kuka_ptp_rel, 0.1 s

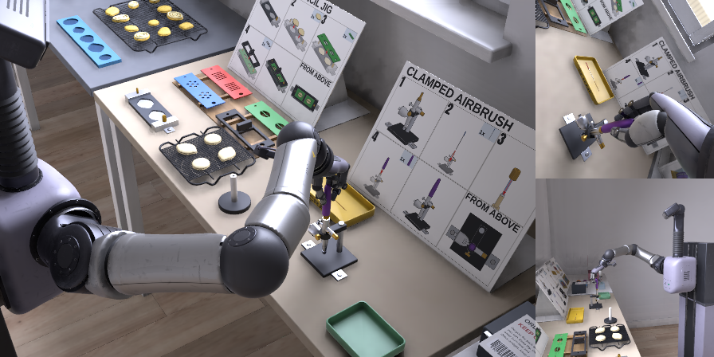R joints 141 64 46 112 -95 -56 40, 516 -218 164, 2 -3 -100, 99 13 1, 8, tips 13 28 104, 20 48 105, 5 48 105, -8 36 47. Torso joints 663. Base. Camera -240 -892 972, 53 59 -61, 74 -68 -1

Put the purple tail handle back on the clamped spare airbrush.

PTP_REL {A1 -0.18, A2 0.05, A3 -0.19, A4 0.14, A5 -0.35, A6 0.27, A7 0.23}
GRIP(0.0)
